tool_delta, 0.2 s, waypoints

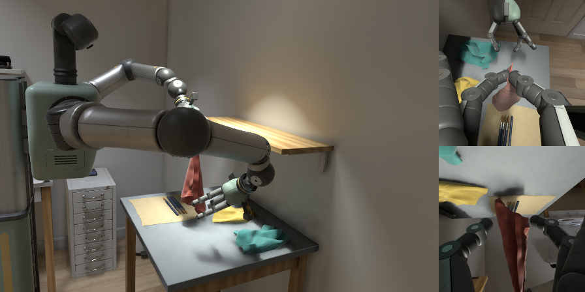R 34 417 961, -42 70 58, -82 -1 -58, 50, tips 0 -35 145, 23 99 133, 0 32 147, -23 98 133. L -70 218 1103, 39 64 -66, -86 0 -51, 0, tips 0 4 144, 23 -87 141, 0 -9 148, -23 -88 141. Base. Camera 560, 2 22 98, 100 -7 0

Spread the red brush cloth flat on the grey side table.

R486504512499496499489t500502500i500503497m500497500r500505495 L500500500t500475484i500498499m500541471r500499500 B500500500
